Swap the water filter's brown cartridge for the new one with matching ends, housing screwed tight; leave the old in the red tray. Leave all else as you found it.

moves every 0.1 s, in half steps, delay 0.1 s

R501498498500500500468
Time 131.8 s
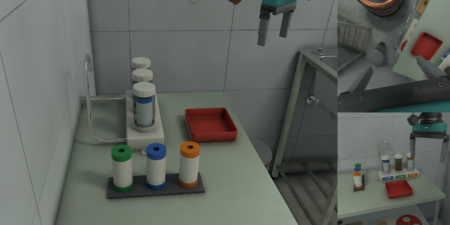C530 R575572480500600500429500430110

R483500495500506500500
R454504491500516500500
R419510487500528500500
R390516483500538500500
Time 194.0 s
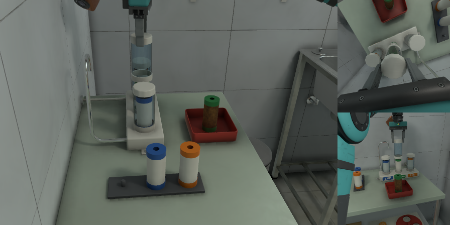C530 R483572467500600500495500400059

R504600500
R503604499
R503590499
R503570499
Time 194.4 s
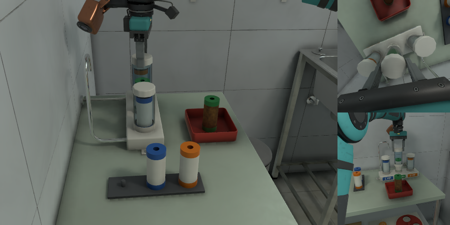C530 R483588467500600500495500400059

R504542500
hold
hold
hold
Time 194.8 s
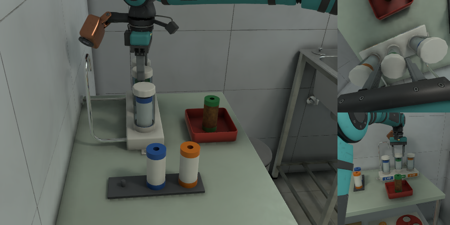C530 R483595467500600500495500400059

hold
R502498501500522500500
R502498501500546500500
R502498501500582500500
R502498501500610500500
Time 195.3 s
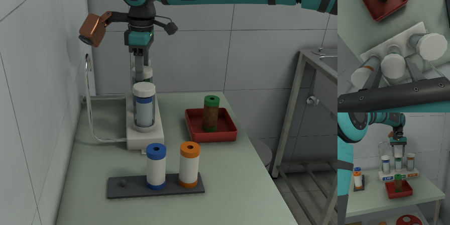C530 R483595467500600500481500402058

R502498501500628500500
R502498501502636501500
R502498501502640501500
R502498501502640501500
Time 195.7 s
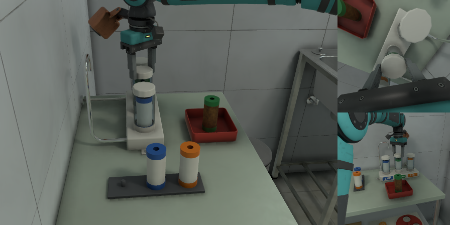C530 R483596467500600500424500436058

R502498501502642501500
R502498501500642500500
R502498501500642500500
R504498502500642500500
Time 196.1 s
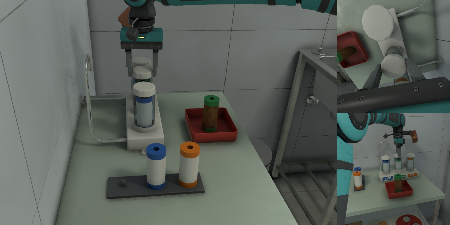C530 R483596467500600500400500507058

R504498500500640500500
R504498500501640498500
R504498500501640498500
R504498500501642498500
